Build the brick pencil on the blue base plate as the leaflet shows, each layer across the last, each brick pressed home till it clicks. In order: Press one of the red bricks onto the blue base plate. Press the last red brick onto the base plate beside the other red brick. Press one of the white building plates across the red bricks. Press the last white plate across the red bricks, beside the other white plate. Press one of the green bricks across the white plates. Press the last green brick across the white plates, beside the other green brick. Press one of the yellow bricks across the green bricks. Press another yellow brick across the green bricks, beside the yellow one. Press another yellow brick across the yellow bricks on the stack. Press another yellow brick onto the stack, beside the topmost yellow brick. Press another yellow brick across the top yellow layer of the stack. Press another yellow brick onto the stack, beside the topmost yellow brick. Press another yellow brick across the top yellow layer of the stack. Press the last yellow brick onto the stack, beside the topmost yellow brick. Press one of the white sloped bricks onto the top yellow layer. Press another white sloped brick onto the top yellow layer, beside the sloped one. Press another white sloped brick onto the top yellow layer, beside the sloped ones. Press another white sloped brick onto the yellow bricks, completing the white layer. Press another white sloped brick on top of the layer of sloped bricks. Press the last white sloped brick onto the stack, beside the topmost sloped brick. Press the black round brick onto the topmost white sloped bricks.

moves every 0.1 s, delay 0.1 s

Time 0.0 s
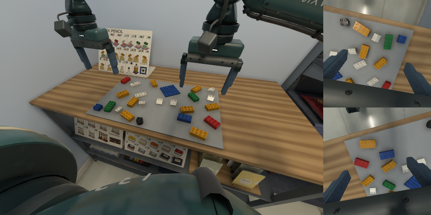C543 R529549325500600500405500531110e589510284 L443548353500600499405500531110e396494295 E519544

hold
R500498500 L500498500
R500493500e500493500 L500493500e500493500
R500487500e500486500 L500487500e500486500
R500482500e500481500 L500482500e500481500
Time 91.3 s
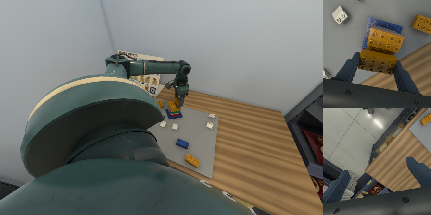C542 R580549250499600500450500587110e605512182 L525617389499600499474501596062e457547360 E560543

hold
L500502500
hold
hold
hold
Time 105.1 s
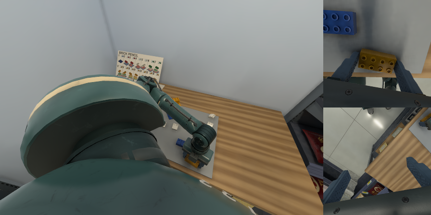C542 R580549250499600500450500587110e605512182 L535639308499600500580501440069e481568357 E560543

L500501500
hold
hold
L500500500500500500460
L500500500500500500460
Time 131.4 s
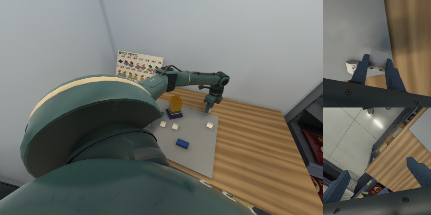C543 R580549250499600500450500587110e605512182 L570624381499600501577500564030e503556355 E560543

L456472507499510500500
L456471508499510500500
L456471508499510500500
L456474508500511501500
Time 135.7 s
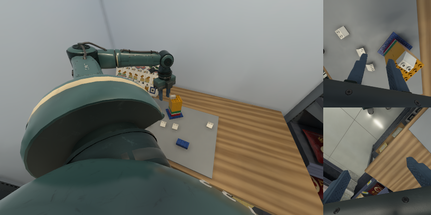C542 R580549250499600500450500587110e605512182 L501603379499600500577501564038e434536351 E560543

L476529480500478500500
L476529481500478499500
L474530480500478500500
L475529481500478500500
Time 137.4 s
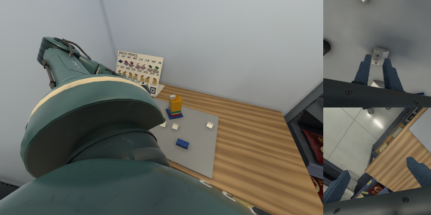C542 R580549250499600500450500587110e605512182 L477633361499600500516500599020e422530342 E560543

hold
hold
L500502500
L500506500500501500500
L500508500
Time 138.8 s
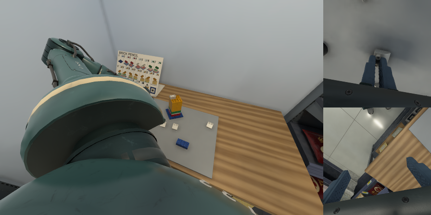C542 R580549250499600500450500587110e605512182 L477636361499600500517500599008e424531343 E560543

L500488500
L502477501
L511470507500497500500
L521467513500495500500e499505500
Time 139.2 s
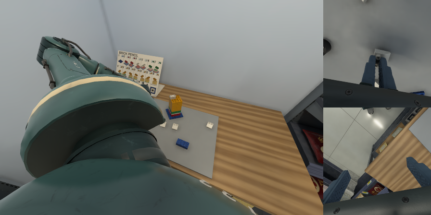C542 R580549250499600500450500587110e605512182 L478629361499600500516500599008e422529341 E560543

L527465517500494500500
L529464519500493500500
L529464519500492500500
L530464519500492500500
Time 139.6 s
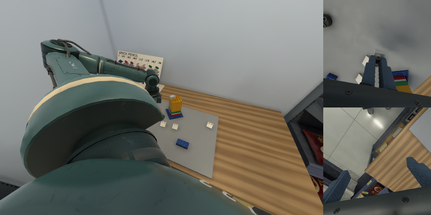C542 R580549250499600500450500587110e605512182 L490613369499600501506500600008e425533344 E560543

L530464520500492500500
L531466520500493500500
L535475522500492500500
L538486525500490500500
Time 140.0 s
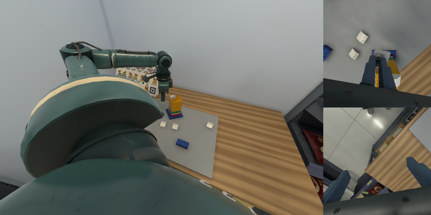C542 R580549250499600500450500587110e605512182 L502599377499600500495500600008e432536350 E560543

L542494527500489500500
L540501526500490500500
L530509520501493500500
L517515512501496500500
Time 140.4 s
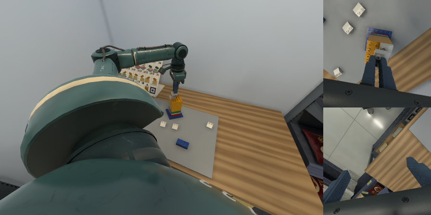C543 R580549250499600500450500587110e605512182 L521596389499600499479501598008e454543360 E560543

L506515506501498499500
L500511501
L499506500
hold
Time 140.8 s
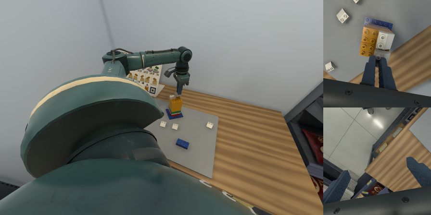C543 R580549250499600500450500587110e605512182 L524601391499600500476500597008e456544360 E560543

hold
hold
L499502500500499501500
L498503499
L498503499500499500500
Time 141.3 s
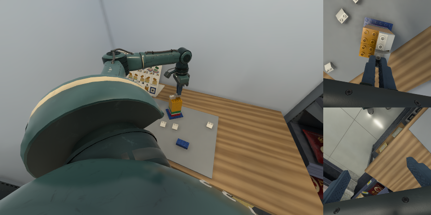C542 R580549250499600500450500587110e605512182 L524602391499600500475500597008e456544360 E560543

L499502500
L500502500
L500504500
L500508500
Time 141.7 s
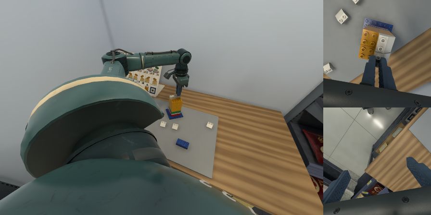C542 R580549250499600500450500587110e605512182 L524603391499600500475499597008e455544360 E560543

L500511500
L500512500
L500510500
L500507500
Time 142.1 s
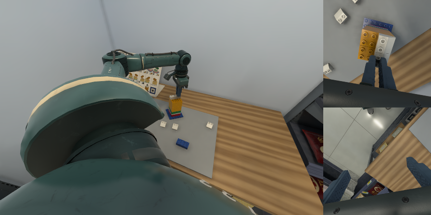C542 R580549250499600500450500587110e605512183 L524604392499600501475499597008e456545361 E560543

L500503500
L500502500
hold
hold
L500500500
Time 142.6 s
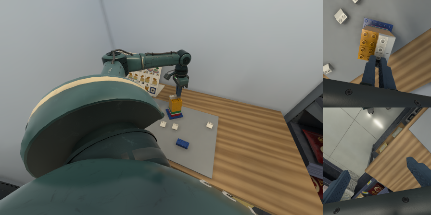C542 R580549250499600500450500587110e605512182 L524604391499600500475499597008e455544360 E560543

hold
hold
hold
L500500500500500500529
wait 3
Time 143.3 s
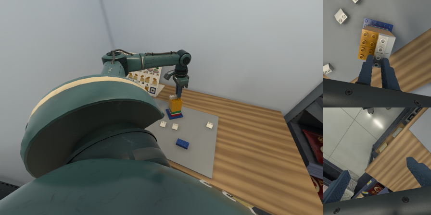C542 R580549250499600500450500587110e605512182 L524604391499600500475499597026e455544360 E560543

hold
hold
L500497499500499500500
L500490496500497500500
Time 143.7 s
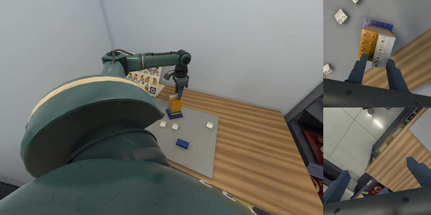C542 R580549250499600500450500587110e605512182 L524604391499600500474499597037e455544360 E560543

L499486490500492500500
L497492480500483500500
L496499471500476500500
L496504466500473500500
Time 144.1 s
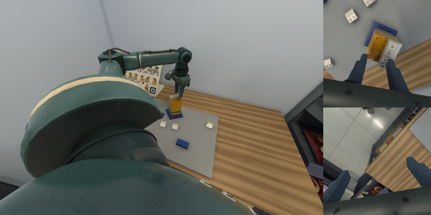C542 R580549250499600500450500587110e605512182 L523600384499600501456499590037e453543359 E560543

L495507466500473500500
L495514467500473500500
L496522470499475500500
L497532476499480500500
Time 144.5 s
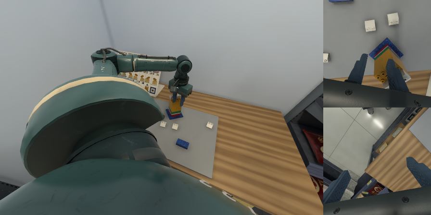C542 R580549250499600500450500587110e605512182 L521606368499600501421498562037e447542358 E560543

L498540481500484500500
L498544483500486500500
L498541486500488499500
L499535489500491499500
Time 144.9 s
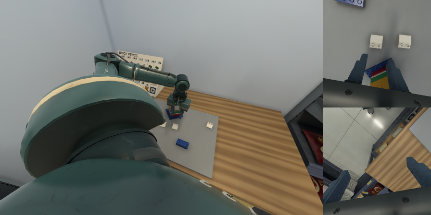C542 R580549250499600500450500587110e605512182 L520622361498600501411498545037e448545358 E560543

L499526492500494500500
L500517496500496500500
L500509499
hold
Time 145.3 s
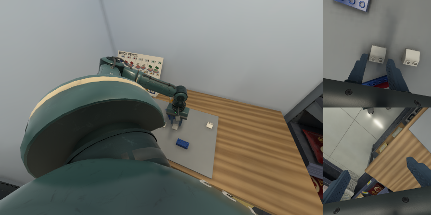C542 R580549250499600500450500587110e605512182 L519633358499600501407498537037e450549358 E560543

hold
L500500500
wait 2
L500504500500501500500
L500508500499502500500
L500512500
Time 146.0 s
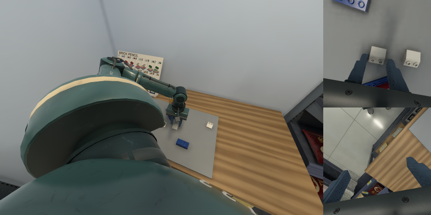C542 R580549250499600500450500587110e605512182 L519634358499600501407499538037e451549358 E560543

L500514500500500500500
L500510499
L500506500
hold
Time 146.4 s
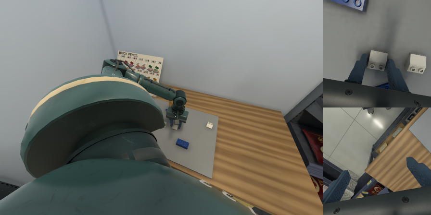C542 R580549250499600500450500587110e605512182 L519639358499600500408499538037e452551358 E560543

hold
hold
L500500500500500500463
hold
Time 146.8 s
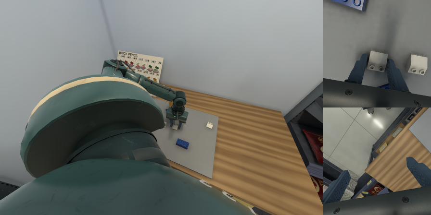C542 R580549250499600500450500587110e605512182 L519639358499600500408499538037e452551358 E560543

hold
hold
L500493500
L500481500
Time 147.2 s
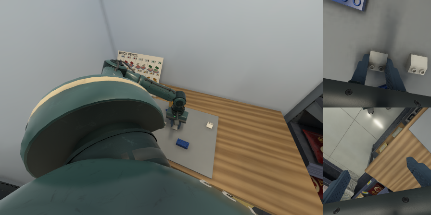C542 R580549250499600500450500587110e605512182 L519639358499600500408499538030e452551358 E560543

L500470503500497500500
L499462508500493500500
L498457514500490500500
L499455518500487500500
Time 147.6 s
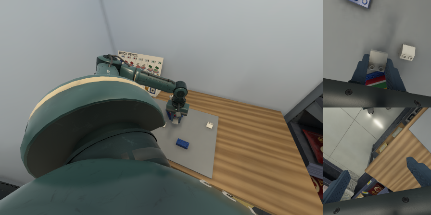C542 R580549250499600500450500587110e605512182 L519625361499600501405499531030e448547358 E560543

L499456520500485500500
L498456523500483500500
L498462527500480500500
L497472533500475500500
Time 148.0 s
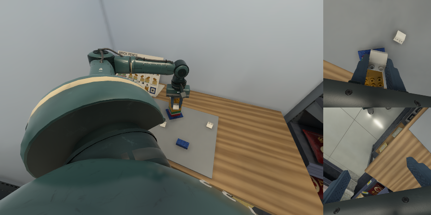C542 R580549250499600500450500587110e605512182 L518603372499600501400499503030e445541357 E560543

L498488531500477500500
L499504524500483500500
L499513515501490500500
L499513506
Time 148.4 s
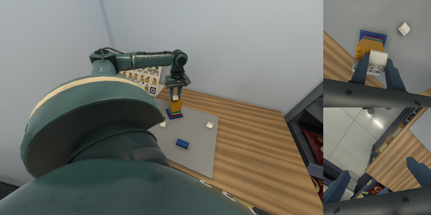C543 R580549250499600500450500587110e605512182 L517603383499600500403499476030e447542357 E560543

L500507502
L500503500
hold
hold
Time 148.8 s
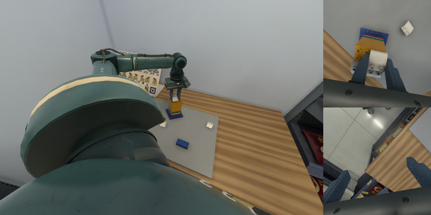C542 R580549250499600500450500587110e605512182 L517605383499600501403499476030e447543358 E560543

hold
L499502501
L499503502
L500503502
hold
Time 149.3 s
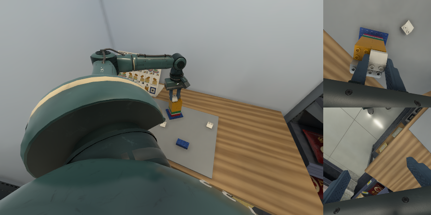C542 R580549250499600500450500587110e605512182 L517606384499600501403499476030e447543357 E560543

L500502500
L500504500
L500508500
L500510500
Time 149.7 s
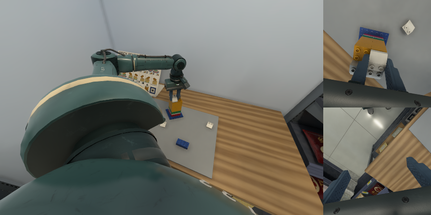C542 R580549250499600500450500587110e605512182 L517607384499600501403499476030e447543358 E560543

L500511500
hold
L500505500
L500502500
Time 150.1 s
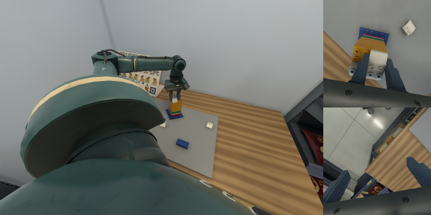C542 R580549250499600500450500587110e605512182 L517608384499600501403499476030e447543358 E560543

L500501500
hold
hold
L500501500500500501510
L500501500500500501508
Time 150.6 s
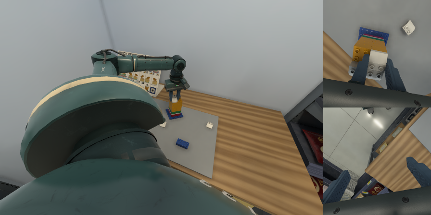C542 R580549250499600500450500587110e605512182 L517608384499600501403499476030e447543358 E560543

hold
hold
L500494500
L500483499
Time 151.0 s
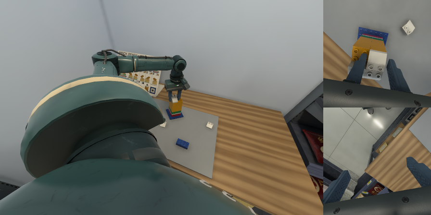C542 R580549250499600500450500587110e605512182 L517607384498600501403498476039e447543358 E560543

L496479493500506500500
L487485484500515500500
L481498476499521500500
L478512473499523500500
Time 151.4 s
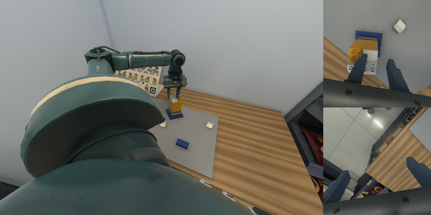C542 R580549250499600500450500587110e605512182 L513601379499600501400499491038e444541356 E560543

L481525476500521500500
L485536481500517500500
L488543485499514500500
L489545486499513500500
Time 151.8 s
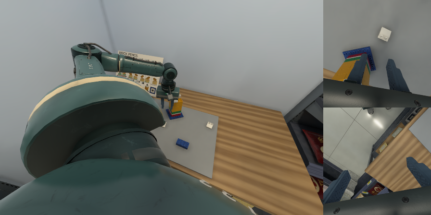C542 R580549250499600500450500587110e605512182 L505616368499600500403499523038e436536352 E560543

L490541488500511500500
L493533491500507500500
L496524494500504500500
L499515498500502500500
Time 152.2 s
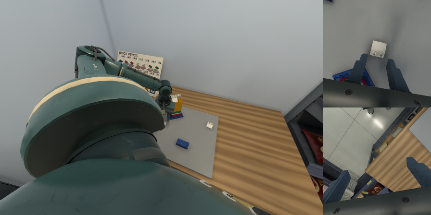C542 R580549250499600500450500587110e605512182 L502630364499600500406499534038e437538353 E560543

L499508500
hold
hold
hold
L501504500500501500492
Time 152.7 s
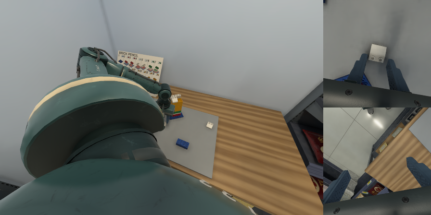C542 R580549250499600500450500587110e605512182 L501633364499600500406499535038e438539354 E560543

L501509500
L500508500500501500500
L500504500
L500502500
